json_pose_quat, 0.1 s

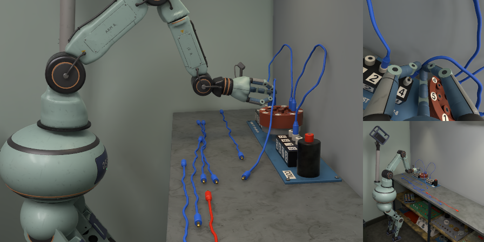R 648 143 145, 98 8 -20, 10 -99 8, 1, tips 0 -14 146, 3 3 146, -6 4 143. Base. Camera 331 -1282 432, 0 97 -25, 100 -1 -5
{"arm": {"position": [0.648, 0.143, 0.145], "rotation": [0.001, -0.772, -0.062, -0.632], "gripper": 0.001, "thumb": [0.000, -0.014, 0.146], "index": [0.003, 0.003, 0.146], "middle": [-0.006, 0.004, 0.143]}, "base": [0.000, 0.000, 0.000]}

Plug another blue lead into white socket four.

{"arm": {"rotation": [0.001, -0.772, -0.061, -0.632], "gripper": 0.005, "thumb": [0.000, 0.002, 0.138], "index": [-0.017, -0.010, 0.131], "middle": [0.008, -0.004, 0.134]}}
